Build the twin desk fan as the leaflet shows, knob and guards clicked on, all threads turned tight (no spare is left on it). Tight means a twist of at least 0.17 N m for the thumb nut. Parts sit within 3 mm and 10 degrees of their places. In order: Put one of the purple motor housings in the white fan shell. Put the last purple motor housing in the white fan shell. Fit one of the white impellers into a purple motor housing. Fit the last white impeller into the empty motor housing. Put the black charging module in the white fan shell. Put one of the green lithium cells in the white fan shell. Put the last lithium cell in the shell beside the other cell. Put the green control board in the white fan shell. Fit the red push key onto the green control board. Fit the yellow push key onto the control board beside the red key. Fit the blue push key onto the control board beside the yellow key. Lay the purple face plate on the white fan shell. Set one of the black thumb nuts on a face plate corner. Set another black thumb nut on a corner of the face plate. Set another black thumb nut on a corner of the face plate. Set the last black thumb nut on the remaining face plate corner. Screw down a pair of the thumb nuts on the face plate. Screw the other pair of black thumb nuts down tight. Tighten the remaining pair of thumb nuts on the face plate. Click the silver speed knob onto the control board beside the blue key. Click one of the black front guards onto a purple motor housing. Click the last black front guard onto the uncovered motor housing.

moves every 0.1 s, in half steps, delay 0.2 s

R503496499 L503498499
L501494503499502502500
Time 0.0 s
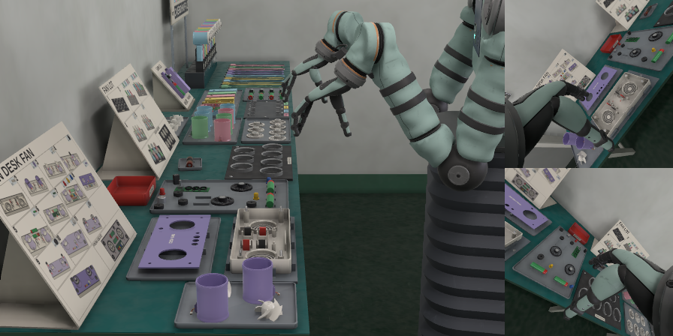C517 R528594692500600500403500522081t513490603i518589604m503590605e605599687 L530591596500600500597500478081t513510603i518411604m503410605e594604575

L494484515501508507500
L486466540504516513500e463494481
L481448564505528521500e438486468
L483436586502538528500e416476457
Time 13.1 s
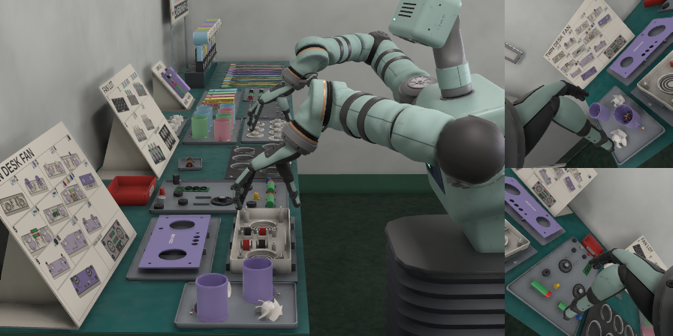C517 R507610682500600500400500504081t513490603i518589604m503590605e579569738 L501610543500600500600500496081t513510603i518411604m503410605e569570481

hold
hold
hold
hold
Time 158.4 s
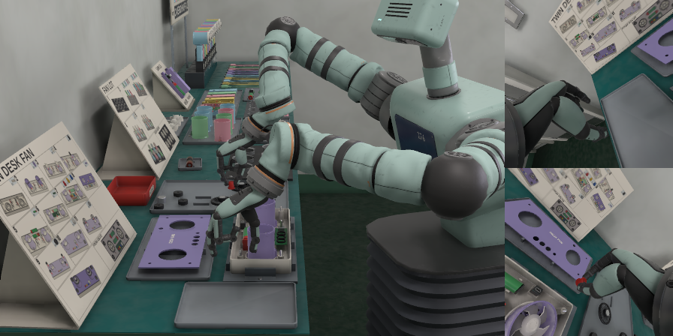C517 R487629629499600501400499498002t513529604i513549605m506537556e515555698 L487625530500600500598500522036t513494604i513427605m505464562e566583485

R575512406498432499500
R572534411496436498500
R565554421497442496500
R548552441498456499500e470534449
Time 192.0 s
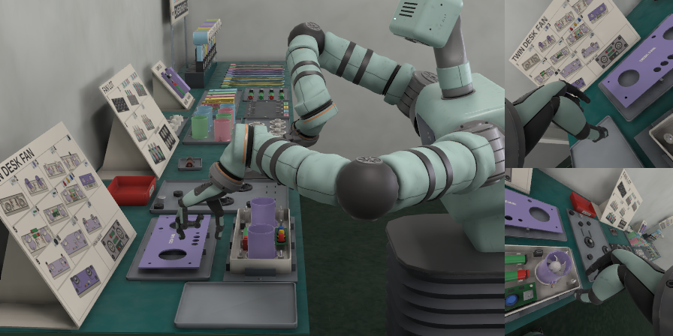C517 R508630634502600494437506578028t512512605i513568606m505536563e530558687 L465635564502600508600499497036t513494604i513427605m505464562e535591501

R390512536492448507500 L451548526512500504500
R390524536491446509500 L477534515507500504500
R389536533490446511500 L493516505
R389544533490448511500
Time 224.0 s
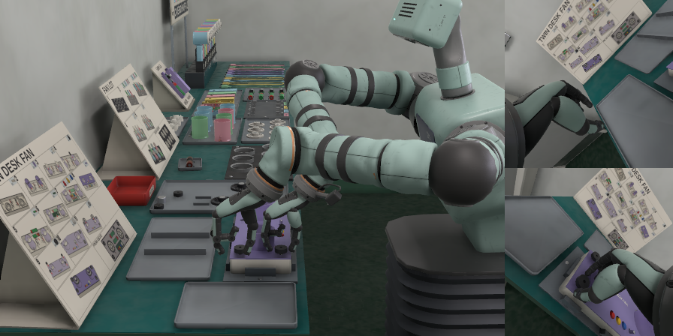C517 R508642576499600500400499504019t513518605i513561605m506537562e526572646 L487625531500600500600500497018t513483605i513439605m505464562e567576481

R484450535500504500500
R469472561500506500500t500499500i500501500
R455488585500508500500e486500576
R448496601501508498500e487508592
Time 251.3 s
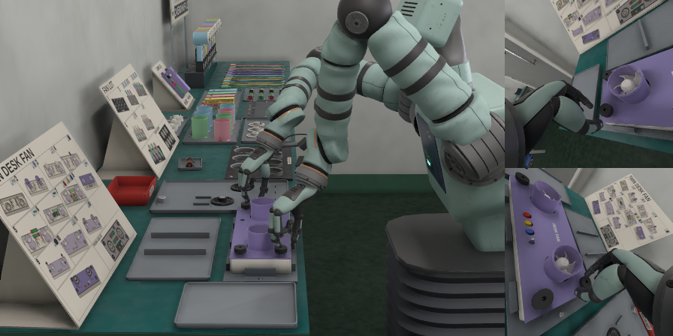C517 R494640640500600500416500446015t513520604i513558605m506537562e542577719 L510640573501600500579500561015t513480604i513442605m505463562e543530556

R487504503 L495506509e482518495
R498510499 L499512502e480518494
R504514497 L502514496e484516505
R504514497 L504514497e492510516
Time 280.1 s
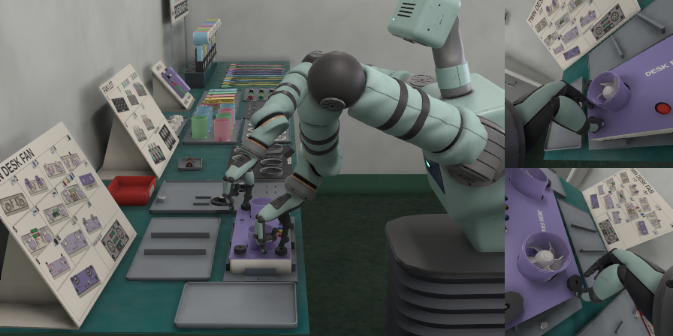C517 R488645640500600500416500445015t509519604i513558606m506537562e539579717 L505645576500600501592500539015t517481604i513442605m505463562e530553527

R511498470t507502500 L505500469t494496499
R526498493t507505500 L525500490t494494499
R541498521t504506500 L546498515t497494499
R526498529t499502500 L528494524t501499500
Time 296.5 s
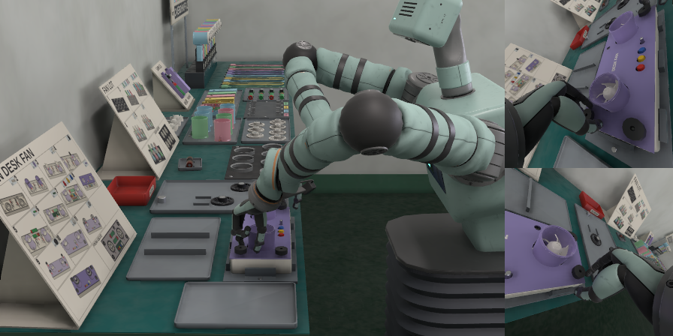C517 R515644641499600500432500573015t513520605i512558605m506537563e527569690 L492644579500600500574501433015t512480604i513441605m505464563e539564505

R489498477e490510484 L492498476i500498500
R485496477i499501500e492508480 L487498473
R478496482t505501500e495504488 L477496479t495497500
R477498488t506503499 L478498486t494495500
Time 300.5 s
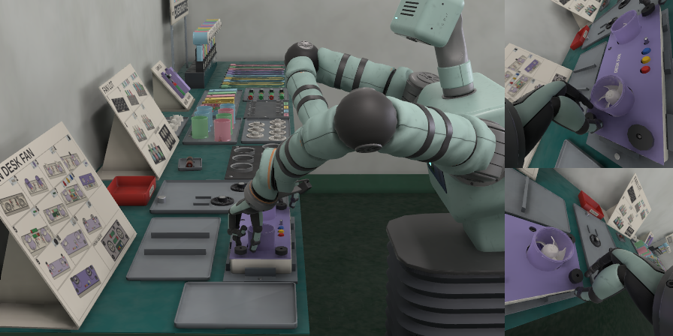C517 R513644643500600500432500573014t513520604i513557605m506537563e528570693 L490644580500600500574500433014t512480605i513443605m505464563e536564507

R486496475 L487496473t496498499
R477498484t505502500 L477498479t495497499i500499500
R477498488t506503500 L478498486t494495499
R503498477t506505500 L507498477
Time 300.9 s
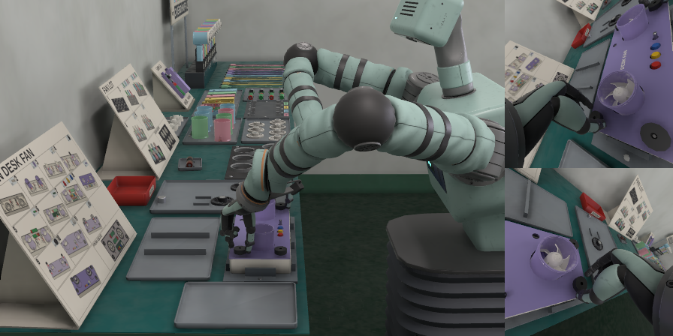C517 R510644640500600500432500573017t509518604i513558605m506537563e526570690 L487644577500600500574500433018t516483605i513442605m505464563e537564506

R533498465 L537498467t499496499
R534494482t499501500 L537496485t501500500
R520494510 L519496512t502501500
R516498526t498499500 L512496529
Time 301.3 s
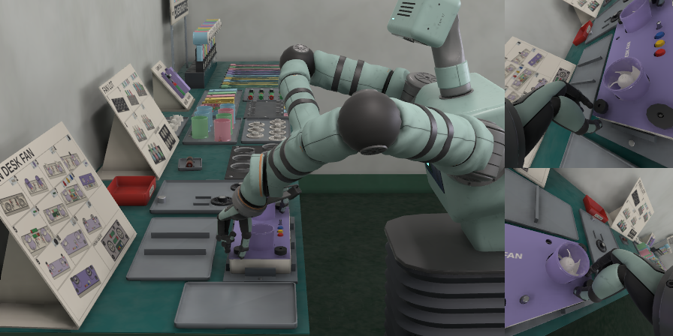C517 R510644634500600500432500573015t515521605i513559605m506537563e525570684 L488644571500600501574501433014t511478604i513441605m505464563e541564502

R521498529i499498500 L518496531i500502500
R529498522i499495500 L528496524
R528496515 L528496515i501505499
R501496525i499493499e507508530 L499498524i501506499e479494528
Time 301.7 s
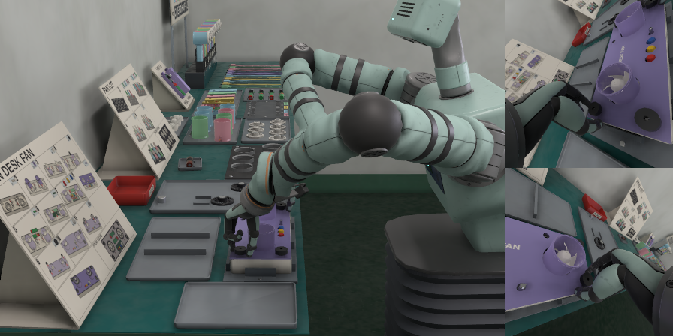C517 R513644638500600500432500573017t513520605i513563606m506537563e526569688 L490644576500600500574500433016t513480604i512438606m505464563e540564503

R470498536i500495499 L469500534i501506499e464496544
R469502520i500500499 L469498518i500501500
R485500490i500502500 L487498491i500499500
R490496475 L493496474
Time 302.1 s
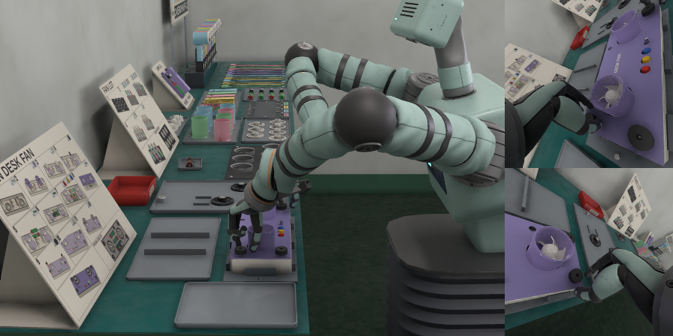C517 R512644644500600500432500574015t513520605i512556605m506537563e528570693 L489644581500600500574500433015t513480604i513443605m505464563e536564508

R485496477t503501500 L487498473t496498500
R477498484t505502500 L477498479t494497500
R477498488t505504500 L478498486
R504498475t505506499 L507498477t495494499
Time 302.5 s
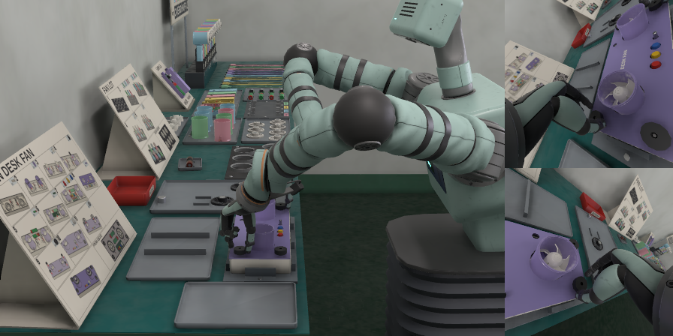C517 R509644640500600500432500573019t509517605i512558605m506537563e526571690 L486644577500600501574500433018t516484605i513442605m505464563e537564507

R534498464 L537498467t499497499
R534494482t500501500 L537496485t501500500
R519494512 L520496513t502501500
R515498528t498499501i500498500 L513498527
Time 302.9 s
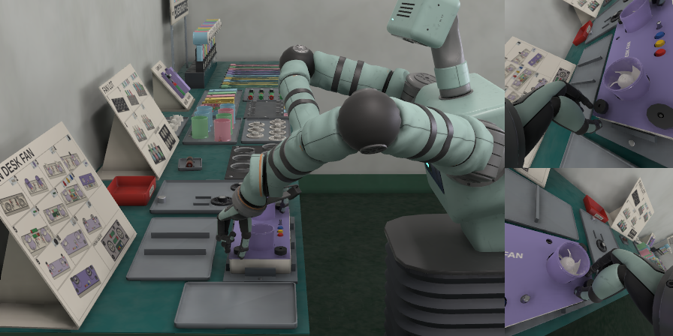C517 R509645635500600500432500574014t514521604i512558605m506537563e525571684 L487644572500600501574500433013t511479604i513442605m505464563e541564502

R521500529t499499500i499497500 L519496530
R530498520i499495499 L528496524
R528496515i500493499 L528496516i501505500
R499496524i500493499 L499498524i501506500
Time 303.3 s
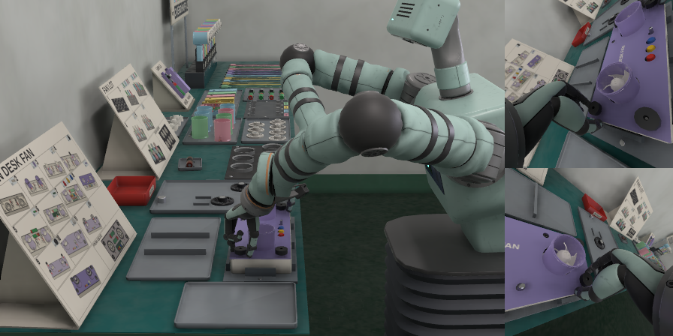C517 R512645638500600500432500573017t513520605i513563606m506537563e526570687 L490644575500600500574500433016t512480604i512438605m505464563e540564503

R470498536 L468498535i501507499e463496546
R470500519i500501500 L470500519i500502499
R486500493 L487498491i500499500
R489496477 L492496476
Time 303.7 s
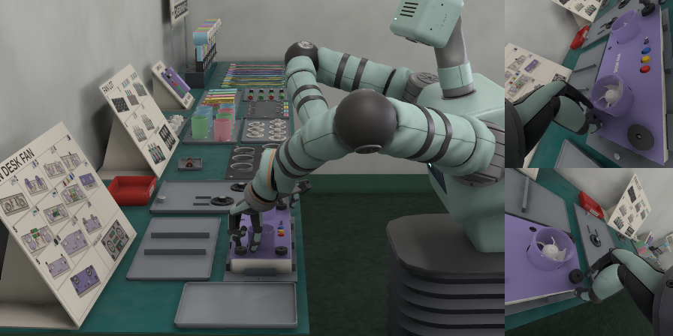C517 R512644644500600500432500574014t513520604i513557605m506537563e528570693 L489644581500600500574500433014t513480604i513443605m505464563e536564508

R486496475 L485498472
R478498482t505502500 L477498479t495498500
R477498488 L479498485t494496500
R503498477t505505500 L507498477t495494499
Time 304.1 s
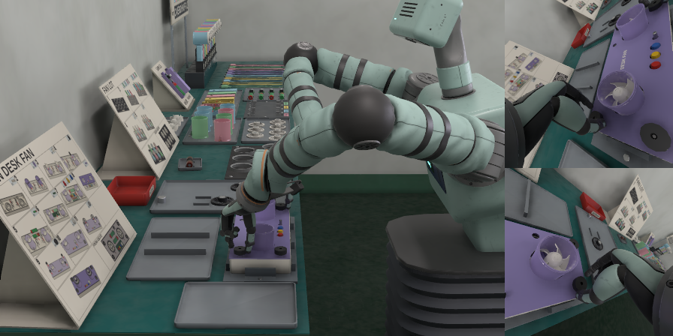C517 R510644640500600500432500573018t509518604i513558605m506537563e526570690 L487644578500600500574500433018t517483605i513442605m505464563e537564507

R532498465e488512467 L537498467
R533496483t500501500e494510486 L534496486t501499500
R521496511t499499500 L518496514t502501500
R516498526 L513498527
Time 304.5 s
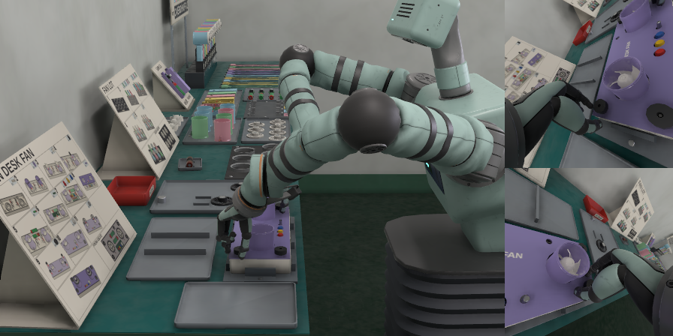C517 R509645635500600500432500574014t514521604i513558605m506537563e525571685 L487645572500600500574500433014t511479604i513442605m505464563e541564503

R521498529t499499500 L520496531
R529498522i499495500 L528496524
R528496515i499494499 L528496516i501505499
R501496525i499493499 L501496525
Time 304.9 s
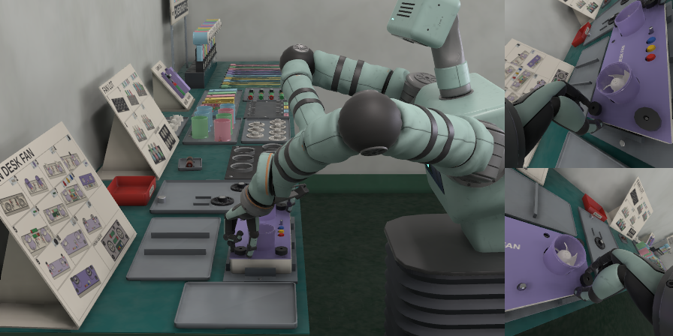C517 R513645638500600500432500573018t513520604i513564606m506537563e526570688 L490644576500600500574500433017t512480604i512437606m505464563e540564503

R470498536i500494499 L469498534i500504499
R470500519i500499500 L469500516i500501500
R484498492i500502500 L485498490i500499500e500492504
R489496477 L492496476e506492496
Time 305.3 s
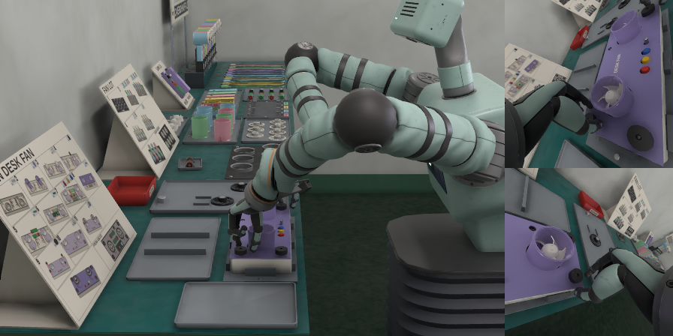C517 R513644643500600500432500573014t513520604i512557605m506537563e527570693 L490644580500600500574500433014t513480604i513442605m505464563e536564508

R488496476t503501500 L489498474e505498496
R489496483t506501500 L489500481t494499500e501502498
Lt493498500e499506497
Rt509502500
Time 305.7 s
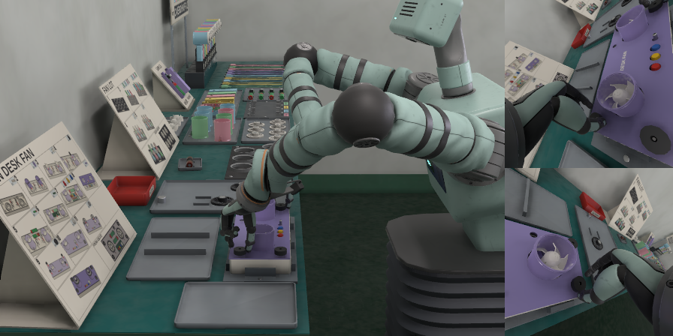C517 R510645641500600500432500573015t506520604i512558605m506537563e526570690 L487644578500600501574500433016t520481605i513441605m505464563e537563507

Rt510503501 Lt491496500
Rt511504501 L496500494t490495499
R495496493t513504501 L495500493t489495499
R484498492t514505500 L485500490t488494499
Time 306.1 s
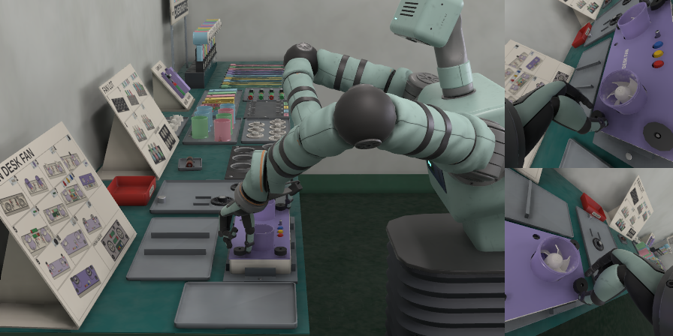C517 R509645641500600500432500573017t504518604i512558605m506537563e526570690 L487644578500600501574500433018t521483605i513441605m505464563e537563507

R478498486t515505500 L480500486t487494499
R499498470t517508500 L502500470t486491498
R522498457t519511499 L529500461t486488497
R529496479t505504499 L531498484t498497499
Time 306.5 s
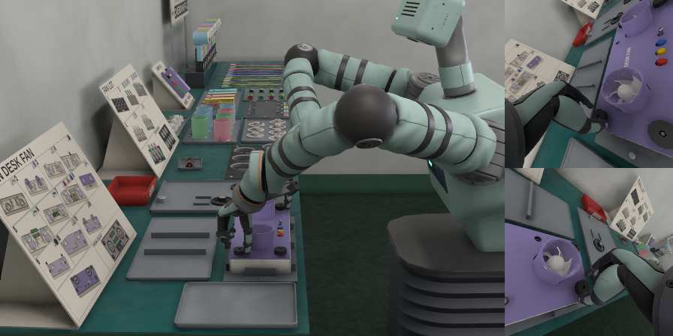C517 R508644639500600500432500573020t510516605i512559605m506537563e525571687 L485644575500600500574500433018t513483605i513441605m505464563e538563505

R523494512t495498500 L520494514t505502501
R519496528t493496501 L517494529t507504501
R523498530t494497501i499499500 L521496529i500500501
R529496522 L531494527
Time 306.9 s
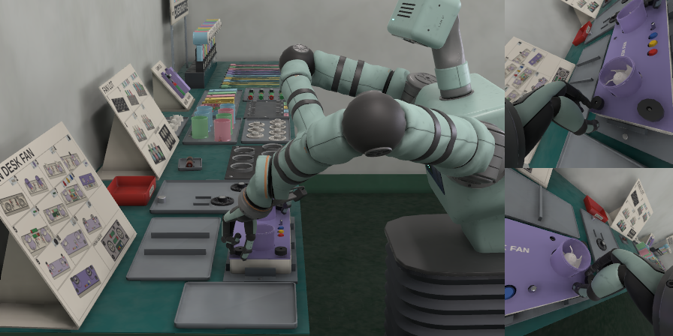C517 R511645635499600500432500573014t517522604i514561605m506537563e525570686 L489645573500600500574501433013t509478604i512441605m505464563e540564503

R531496518i499494500 L529494522i501504500
R503496529i499492500 L502496528i501507499
R472498537e513508545 L469500534i501505499e465494547
R469500518i500500499 L468502515i500501500e477494531
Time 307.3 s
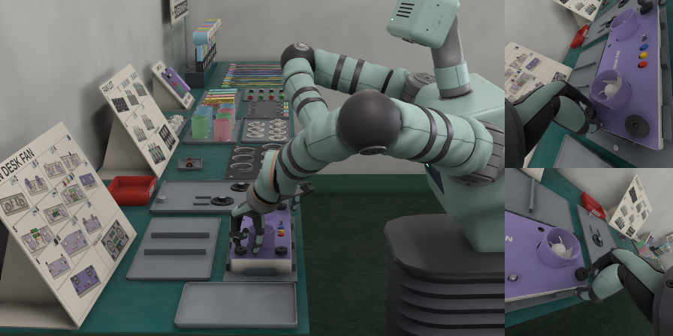C517 R516644640499600500432500573016t513520605i513559606m506537563e527569690 L493644578499600500574501433016t513480604i513440606m505464563e538564505

R482500491 L486500488
R489496477 L493496474
R486496475i500501500 L487496473t496499500
R478498482t505503499 L477498479
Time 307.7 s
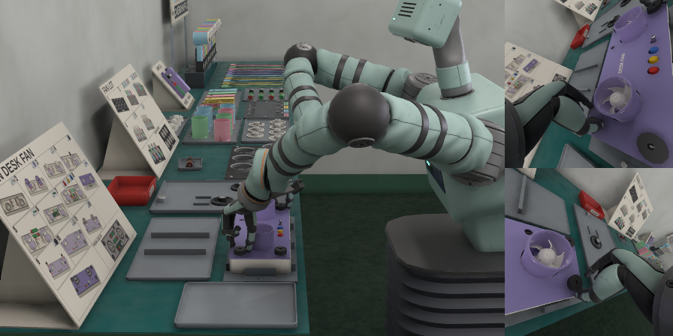C517 R511645643500600500432500573016t510518605i513557605m506537563e527570692 L488644580500600500574500433016t516481604i513442605m505464563e536563508

R476498485t507504499 L476498481t492501501
R499498470t509507499 L501500467t487499501
R523498455t511510500 L526502453t483497500
R526496475t506506500 L528502476t486497499
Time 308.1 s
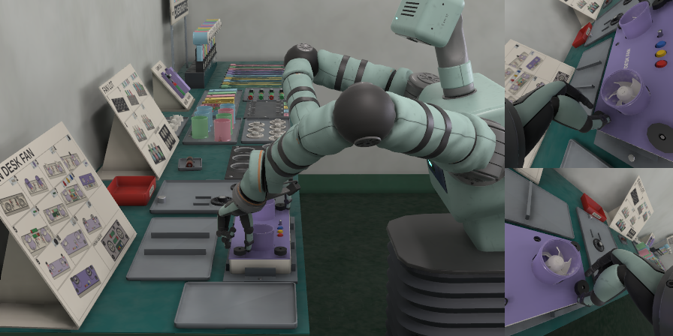C517 R508645640500600500432500573021t503514604i513558605m506537563e526571689 L485644577500600501574500433018t528483604i513441606m505464563e537563508

R520494510t501500500 L519496512t495499499
R519496528 L517492529t500500499
R524498528t498498501 L522494532t502500500
R530498520i499496500 L529494526
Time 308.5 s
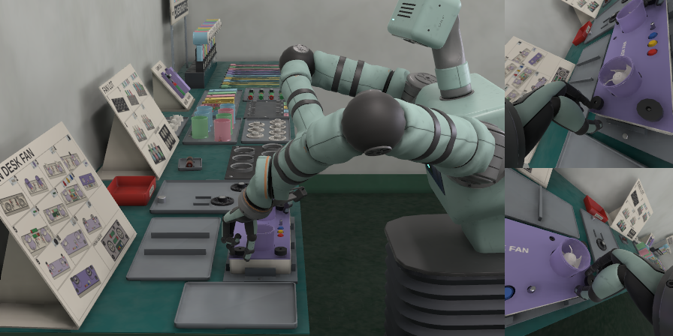C517 R511645635500600500432499573014t514522604i513560605m506537563e525570685 L488645572500600501574501433015t511480604i512441606m505464563e540563503

R531496518t499499500 L528494519
R502494526i500492499 L502496526i502507499
R472498537i500495499 L469498534
R470502519i499500500 L469500516i500501499
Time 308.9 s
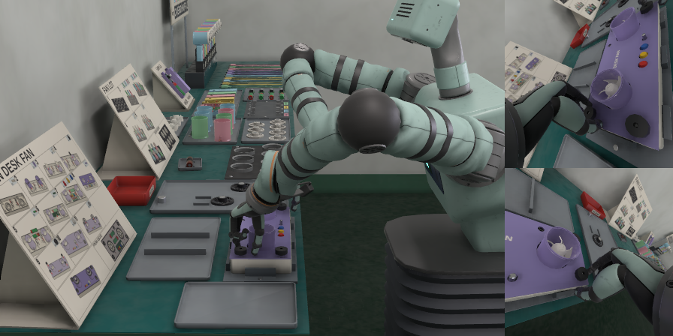C517 R515645640500600500432500573016t513520605i513561606m506537563e526570688 L493644577500600500574500433016t512480604i512438606m505464563e540564504

R484500492i500502500 L486500488i499499500
R489496477 L490498475
R486496475 L487498473e503496499
R478496482t505503500 L479498480
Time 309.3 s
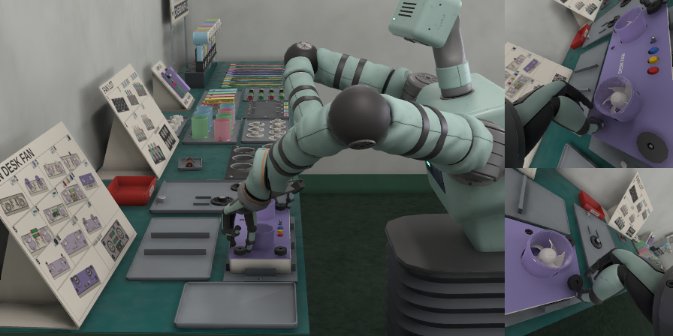C517 R511645642500600500432500573016t510518604i513558605m506537563e527570691 L488644580500600500574500433015t517480605i513442605m505464563e537564507

R472498488e496510495 L473498482t489500500
R485498481t509506500 L485500477
R501498476t511511500 L501502471t480496500
R518498491t508510499 L514502485t477495499
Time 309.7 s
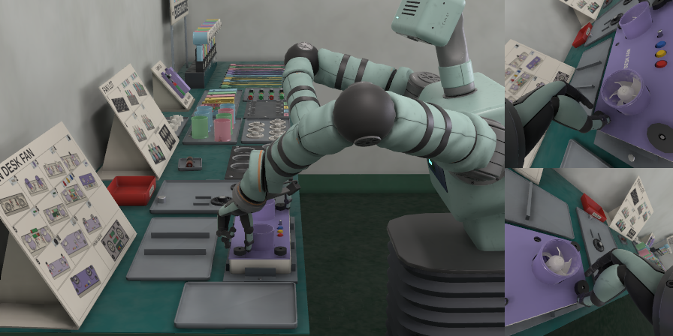C517 R507644639500600500432500573022t508513605i513559605m506537563e526571688 L485644577500600501574500433019t529484604i513441605m505464563e537563507

R530496511t501502500 L528500512
R527494518t498498500 L524494519t501499500
Rt496497500 L514492512t505501501
hold
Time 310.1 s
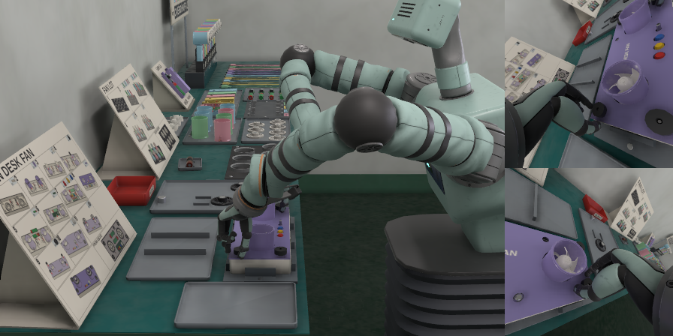C517 R510645638500600500432500573012t517523604i513559605m506537563e526570688 L487645575500600501574500433014t508479604i513441605m505464563e538563505

hold
hold
hold
hold
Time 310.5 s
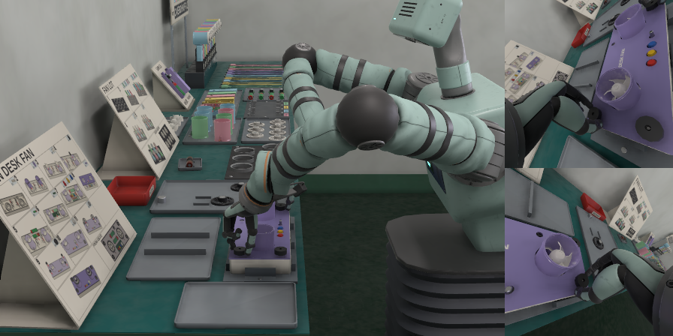C517 R511644639500600500432500574015t513520604i513559605m506537563e526570689 L488644576500600500574500433015t512480605i513441605m505464563e538563505

hold
R502498501
R495498493
R480498481
